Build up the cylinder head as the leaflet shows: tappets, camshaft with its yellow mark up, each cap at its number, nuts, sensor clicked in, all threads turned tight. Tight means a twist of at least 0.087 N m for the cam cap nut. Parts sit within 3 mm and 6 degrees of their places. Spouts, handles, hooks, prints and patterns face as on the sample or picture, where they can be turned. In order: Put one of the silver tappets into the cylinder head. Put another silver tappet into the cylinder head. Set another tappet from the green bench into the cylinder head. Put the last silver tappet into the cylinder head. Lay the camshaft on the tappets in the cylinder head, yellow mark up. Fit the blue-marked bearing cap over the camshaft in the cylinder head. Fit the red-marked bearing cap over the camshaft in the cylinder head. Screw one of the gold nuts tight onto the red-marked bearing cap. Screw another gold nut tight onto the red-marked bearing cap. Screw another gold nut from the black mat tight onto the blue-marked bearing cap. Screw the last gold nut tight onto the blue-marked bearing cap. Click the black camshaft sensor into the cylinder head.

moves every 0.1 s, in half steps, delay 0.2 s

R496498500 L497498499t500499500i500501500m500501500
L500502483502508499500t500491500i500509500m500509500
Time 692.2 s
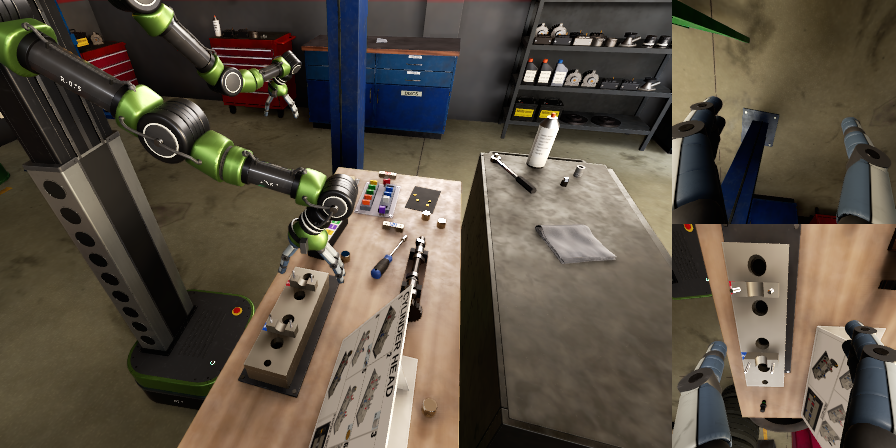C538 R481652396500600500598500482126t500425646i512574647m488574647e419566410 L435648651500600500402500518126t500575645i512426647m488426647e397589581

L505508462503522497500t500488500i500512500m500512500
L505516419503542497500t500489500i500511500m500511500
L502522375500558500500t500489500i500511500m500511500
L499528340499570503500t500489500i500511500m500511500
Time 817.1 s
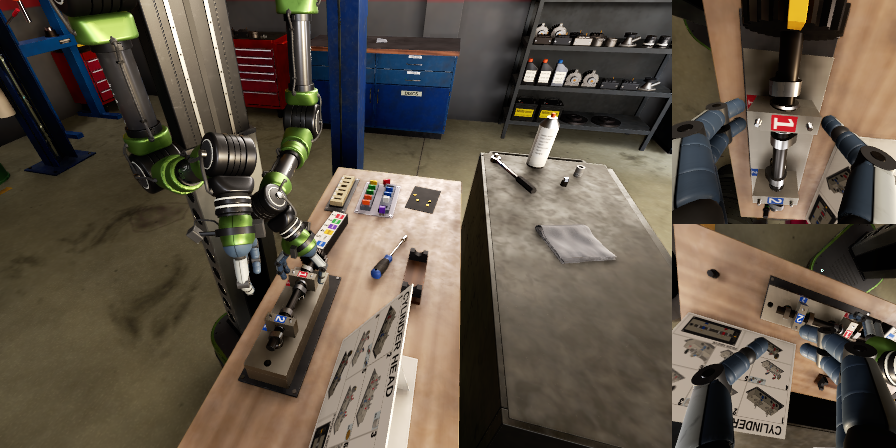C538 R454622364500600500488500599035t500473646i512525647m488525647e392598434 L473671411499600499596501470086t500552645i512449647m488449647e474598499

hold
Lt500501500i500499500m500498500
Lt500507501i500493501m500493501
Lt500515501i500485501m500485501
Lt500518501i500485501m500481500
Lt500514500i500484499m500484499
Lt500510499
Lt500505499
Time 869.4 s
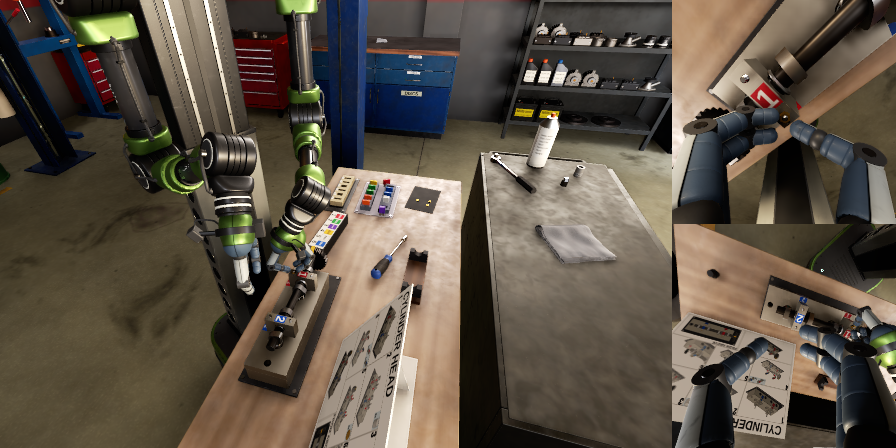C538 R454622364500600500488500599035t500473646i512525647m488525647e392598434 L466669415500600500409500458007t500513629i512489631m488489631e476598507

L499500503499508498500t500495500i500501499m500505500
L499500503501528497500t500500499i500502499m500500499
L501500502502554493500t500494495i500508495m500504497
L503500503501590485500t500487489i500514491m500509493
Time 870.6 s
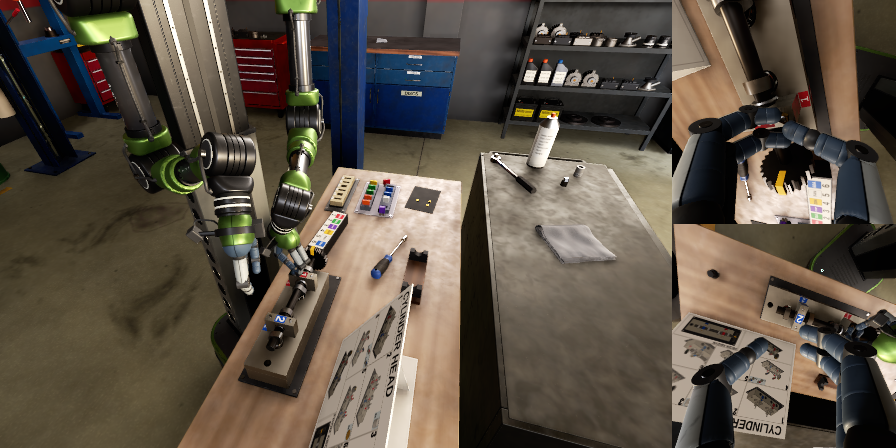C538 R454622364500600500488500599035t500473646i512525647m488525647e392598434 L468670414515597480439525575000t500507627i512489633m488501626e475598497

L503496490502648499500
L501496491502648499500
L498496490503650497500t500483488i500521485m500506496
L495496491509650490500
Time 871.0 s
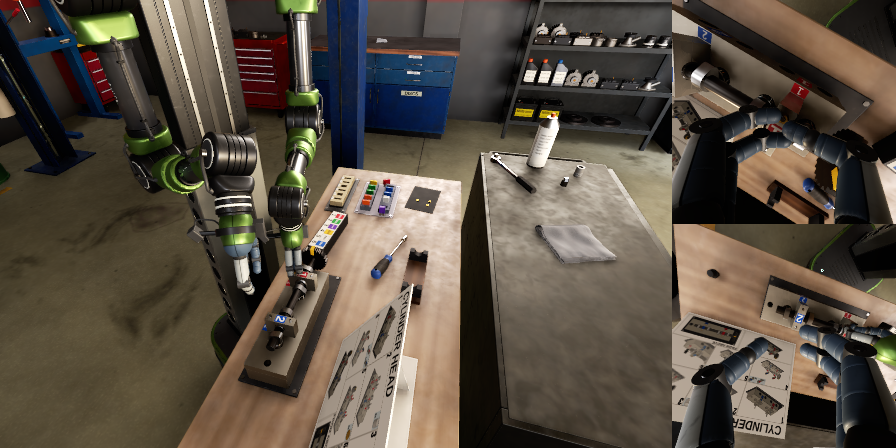C538 R455622364500600500488500599035t500473646i512525647m488525647e392598434 L468670413496596473512527596000t500507627i512489633m488501626e475597496

L492496490514650482500
L489498494517650472500
L487498494514646465500
L489498498509626467500
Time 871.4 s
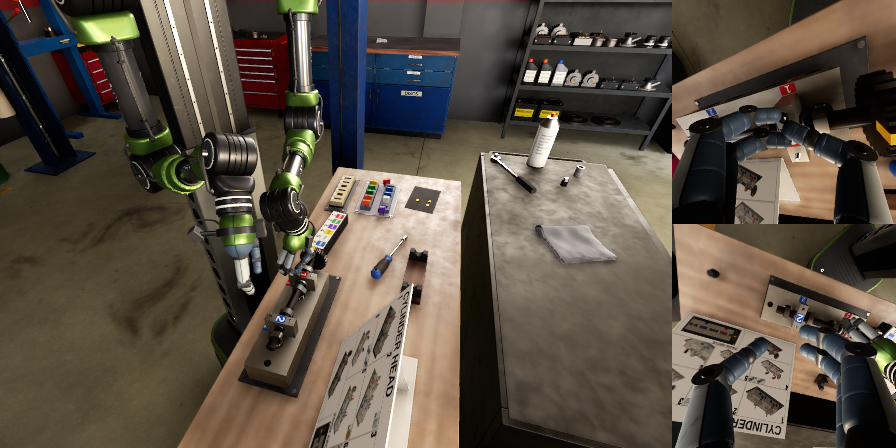C538 R455622364500600500488500599035t500473646i512525647m488525647e392598434 L468670412483598488579521558000t500507628i512489633m488501626e474597493

L489498500504598473500
L494498500501562485500
L496498501499534492500
hold
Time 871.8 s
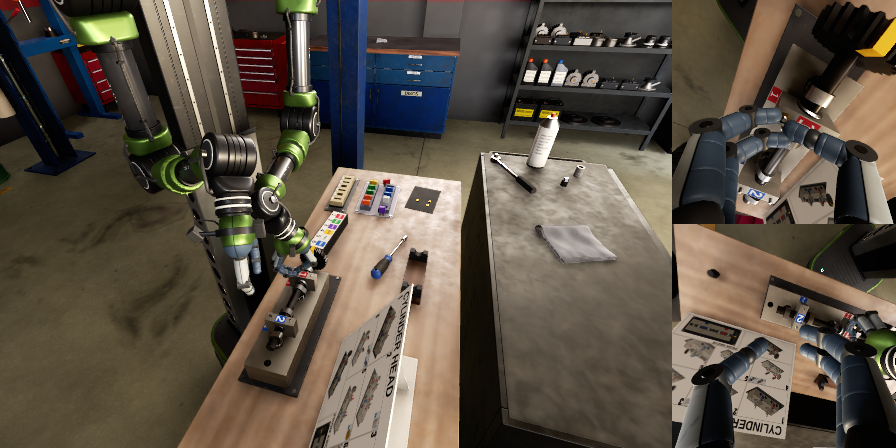C538 R454622364500600500488500599035t500473646i512525647m488525647e392598434 L467670412497600501600503494000t500508628i512489632m488502626e472597494

hold
hold
hold
Lt500486491i500517490m500505497
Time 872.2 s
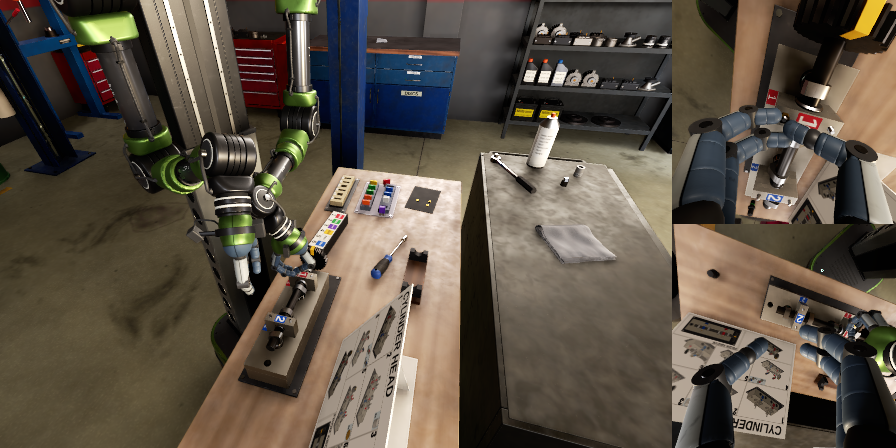C538 R454622364500600500488500599035t500473646i512525647m488525647e392598434 L467670412498600501599502488000t500508629i512489632m488502626e472597495

L498496501t500495497i500506497m500502499
L499492503t500501500i500499500m500499500
L499490503500496500500t500502500i500498500m500497500
L501486502500474504500t500504500i500496500m500496500
L503488501499446509500t500507500i500493500m500488501
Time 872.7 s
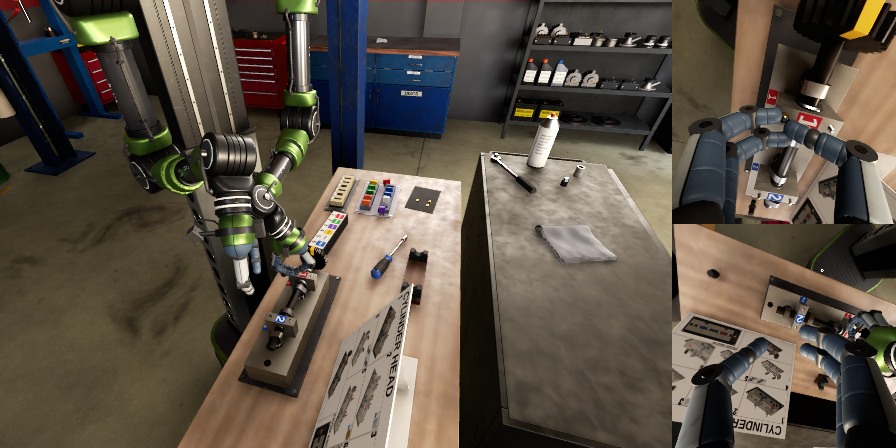C538 R454622364500600500488500599035t500473646i512525647m488525647e392598434 L466669412498600500599502488000t500509629i512489632m488500627e472597495

L505490502498412516500i500497499m500488502
L508494503496386519500m500489503
L508496505493370520500
L507498508490364519500t500501501m500496502
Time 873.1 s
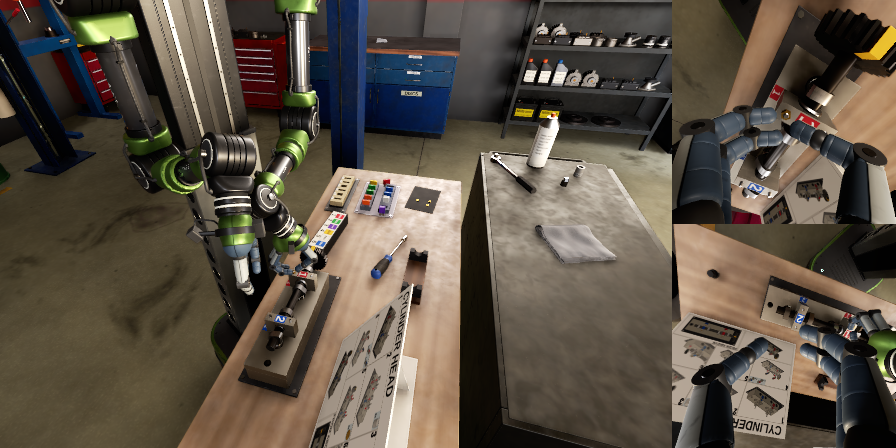C538 R454622364500600500488500599035t500473646i512525647m488525647e392598434 L467667411490599495593511536012t500516629i512484631m488488629e472597492

L506500510486360518500
L505500513484358515500
L504498511484358508500
L502498512489358504500
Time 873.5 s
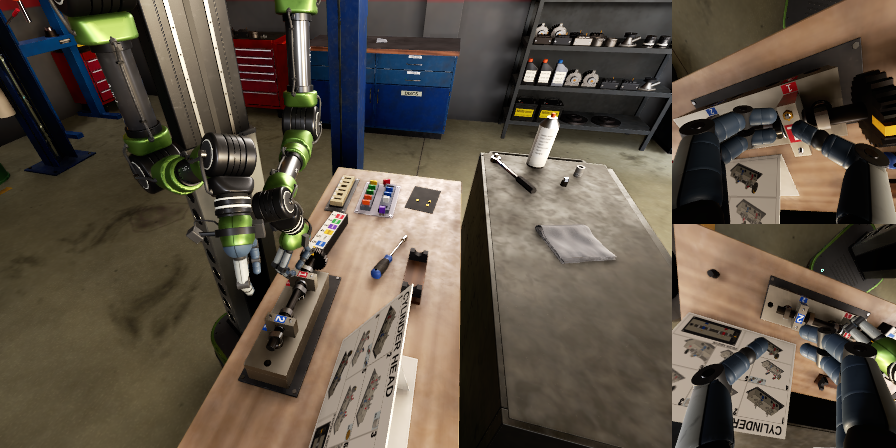C538 R454622364500600500488500599035t500473646i512525647m488525647e392598434 L467667412489598481550522584014t500516630i512485631m488485631e474597493

L500498511494358502500
L497498510498358501500
L497498510500358500500
L495500510503358501500
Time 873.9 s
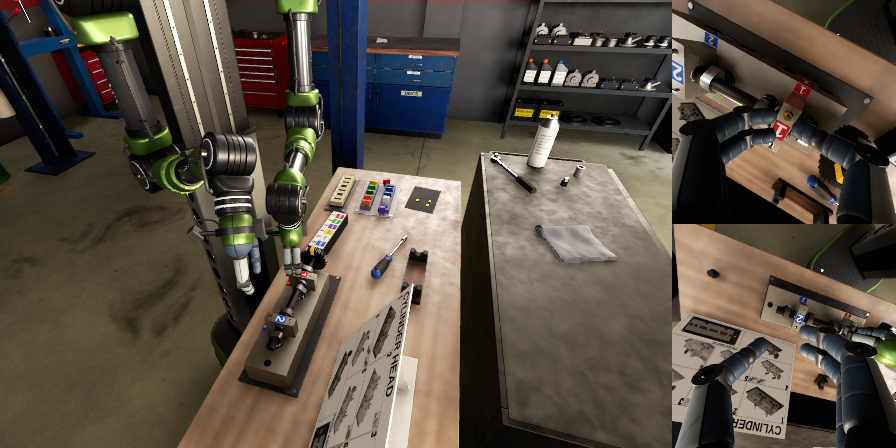C538 R454622364500600500488500599035t500473646i512525647m488525647e392598434 L468667413506596473477527593014t500516630i512485631m488485631e475598497

L495500510505356507500
L493498509509356514500
L494498507509356524500
L493498505508358533500
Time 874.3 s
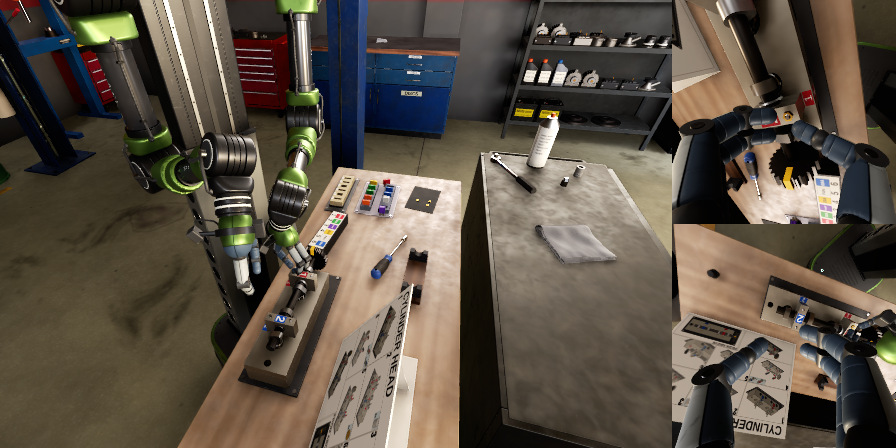C538 R454622364500600500488500599035t500473646i512525647m488525647e392598434 L468667414521597487417525550014t500516630i512485631m488485631e475598498

L494500502503358535500
L494500502498362533500
L494502502495380526500
L494506502494404517500
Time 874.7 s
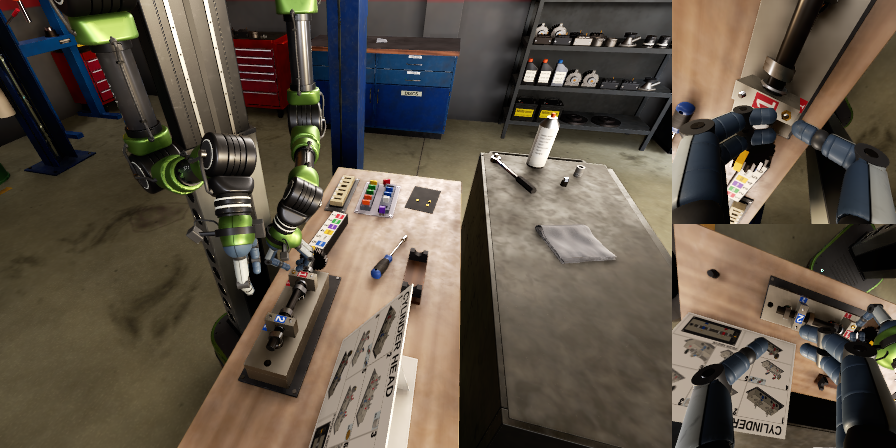C538 R454622364500600500488500599035t500473646i512525647m488525647e392598434 L467667414508600501403508477014t500516630i512485631m488485631e476598503

L494508502495438508500
L496510501
L498508501
hold
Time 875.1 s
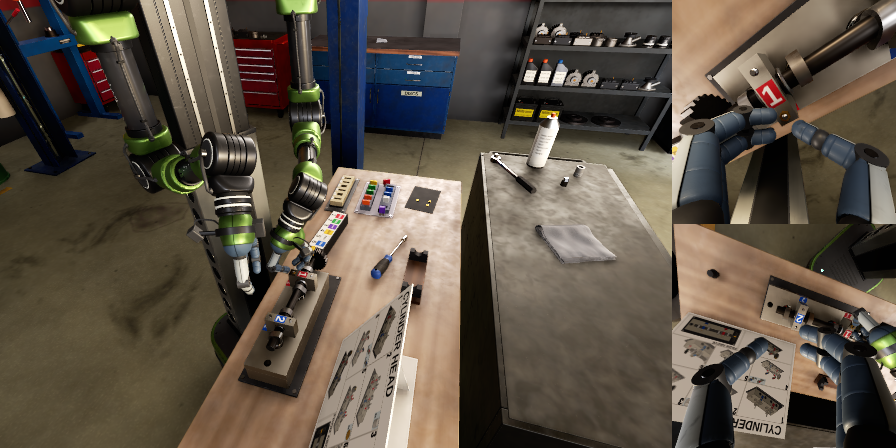C538 R454622365500600500488500599035t500473646i512525647m488525647e392598434 L466669414500600500421500439014t500516630i512485631m488485631e475598510

hold
L499500503
hold
L499500503
hold
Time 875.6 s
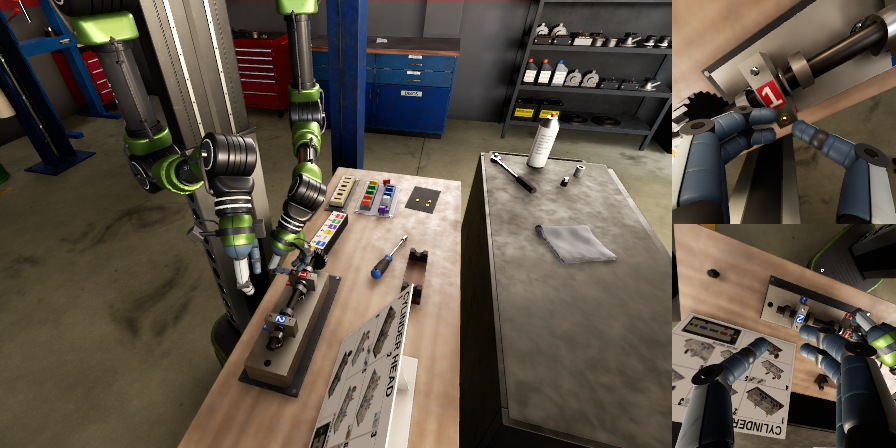C538 R454622364500600500488500599035t500473646i512525647m488525647e392598434 L466669414500600500422500438014t500516630i512485631m488485631e475598510

hold
L501490502500514500500
L501484502500528500500
L501486502500538500500
L501496502500540500500
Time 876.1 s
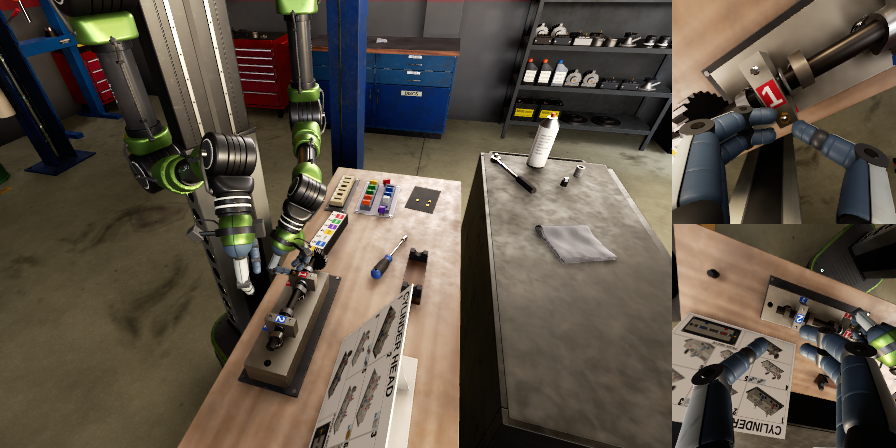C538 R454622364500600500488500599035t500473646i512525647m488525647e392598434 L466669414500600500420500440014t500516630i512485631m488485631e475598510

L501506504500530500500
L501510502
L499508503
hold
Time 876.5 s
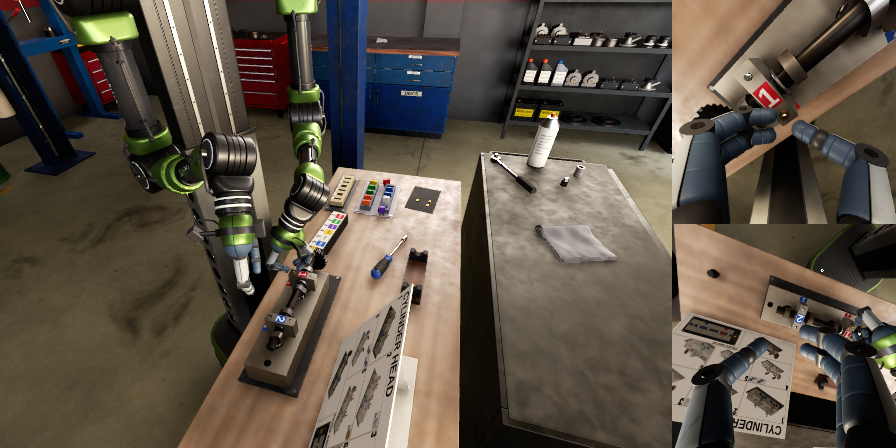C538 R454622364500600500488500599035t500473646i512525647m488525647e392598434 L466668414500600500410500457014t500516630i512485631m488485631e475598507

L499502503
hold
hold
hold
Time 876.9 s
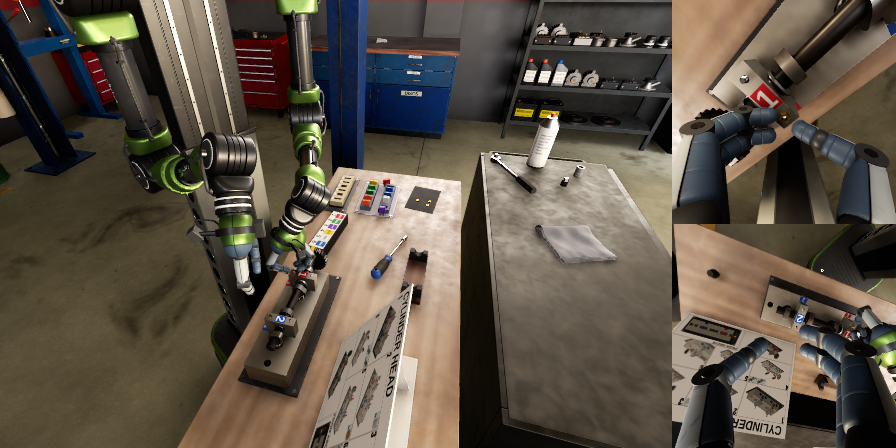C538 R454622364500600500488500599035t500473646i512525647m488525647e392598434 L466669415500600500409500458014t500516630i512485631m488485631e476598507

Lt500495500i500506500m500505500
L499500503
Lt500495500m500505500
L499500503500502500500t500495500i500506500m500505500
Lt500495500i500506500m500505500
Lt500495500i500501499m500505500
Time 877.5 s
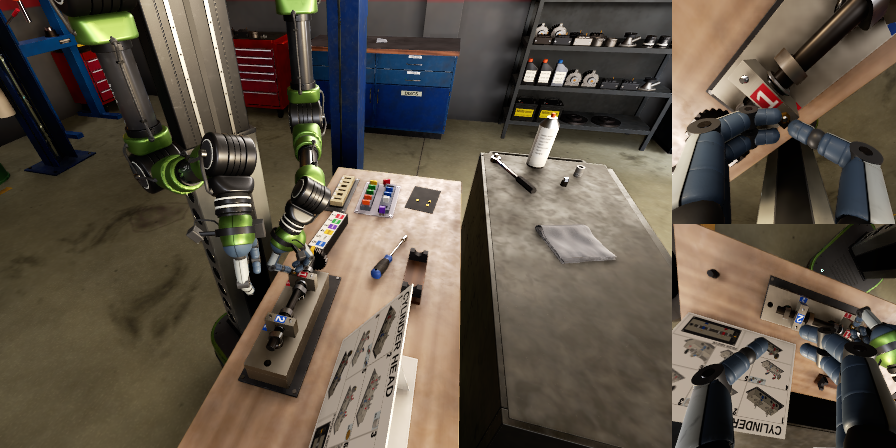C538 R454622364500600500488500599035t500473646i512525647m488525647e392598434 L466670415500600500409500459004t500511630i512490631m488491631e476598507

L499500503500502500500t500497497i500504497m500502498
L498500501500504500500t500490492i500510493m500507495
Lt500485487i500515490m500510492
L499500503500504500500t500488490i500513492m500507495
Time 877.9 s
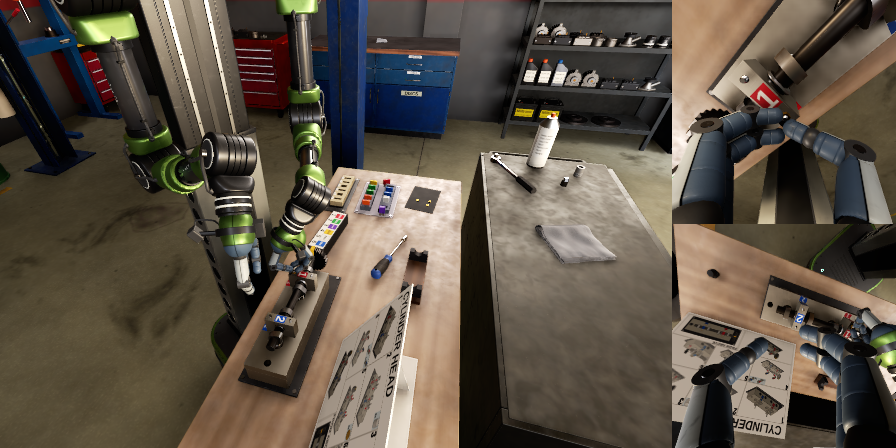C538 R454622364500600500488500599035t500473646i512525647m488525647e392598434 L466669415500600500409500460000t500508629i512490632m488495630e476598507

L499498503500504500500t500491494i500511494m500502499
L501498502500506500500t500492495i500511495
L501498502500506500500
L501498502500506500500
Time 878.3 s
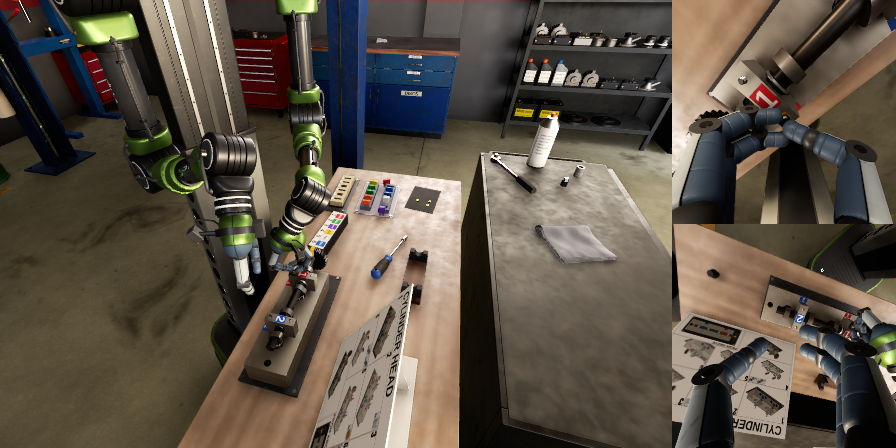C538 R454622364500600500488500599035t500473646i512525647m488525647e392598434 L466670415500600500408500462000t500507629i512490631m488499627e476598506

hold
hold
L499500503500502500500
hold
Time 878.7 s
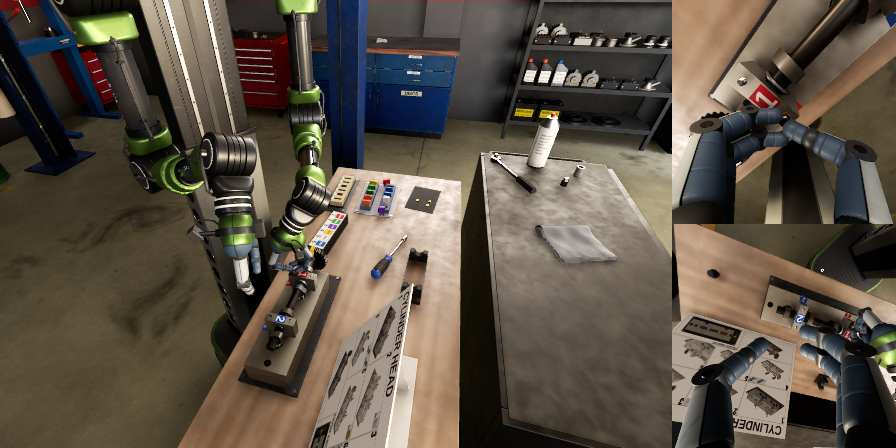C538 R454622364500600500488500599035t500473646i512525647m488525647e392598434 L466669415500600500407500464000t500508629i512490632m488499627e476598506

hold
L499500503500502500500
hold
L499500503500504500500
L499500503500504500500
L499500503500504500500
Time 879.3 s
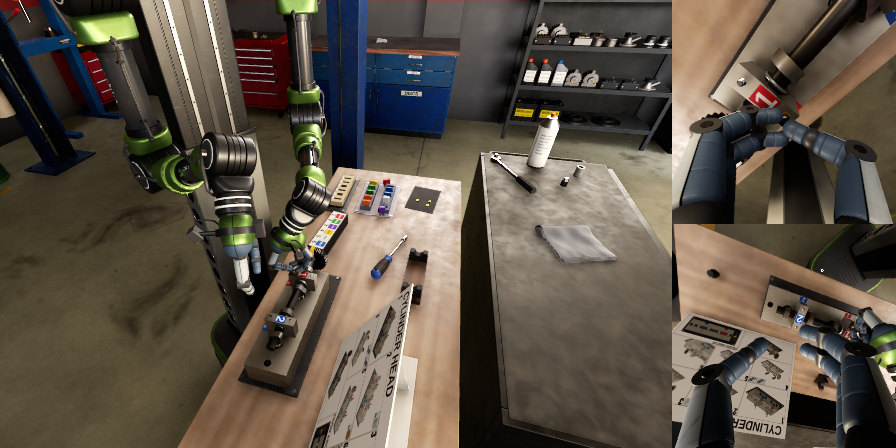C538 R454622364500600500488500599035t500473646i512525647m488525647e392598434 L466669415500600500406500466000t500508629i512490632m488499627e476598506

L501500502500504500500
hold
hold
Lt500490494i500512493m500502499
